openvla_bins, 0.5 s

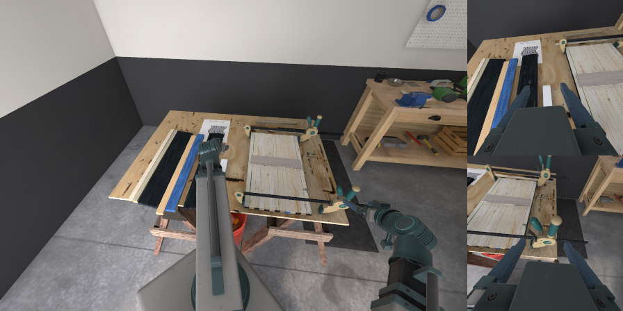R 473 181 706, 9 -6 99, 99 8 -8, 80. L -68 -46 930, 9 -10 99, 99 9 -8, 64. Camera 846, 0 -72 -69

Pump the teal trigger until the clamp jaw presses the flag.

128 148 147 127 128 128 255 128 147 147 127 128 128 204
